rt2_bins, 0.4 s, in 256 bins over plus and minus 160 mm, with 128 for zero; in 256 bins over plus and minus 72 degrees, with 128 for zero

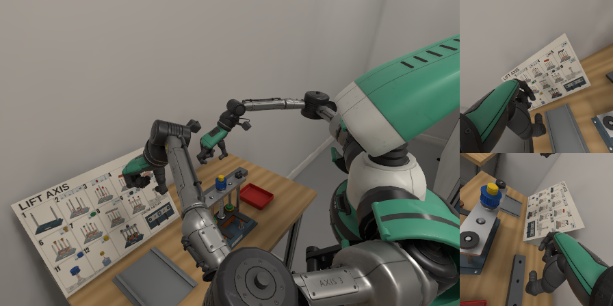R 539 -225 964, 0 -1 -100, 71 70 -1, 31, tips 16 15 107, 16 79 108, 6 43 74, -10 40 66, -22 39 59. L 601 95 1068, 0 0 -100, -97 26 0, 18, tips 16 -24 107, 17 -70 108, 6 -43 74, -10 -40 66, -21 -39 59. Base. Camera 273 554 1498, 22 -83 -51, -97 -26 1

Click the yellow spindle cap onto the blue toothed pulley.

1 128 128 128 128 128 128 174 128 128 128 128 128 128 128 128 128 128 128 128 128 128 128 128 128 128 128 128 128 208 128 128 128 128 128 128 128 128 128 128 128 128 128 128 128 128 128 128
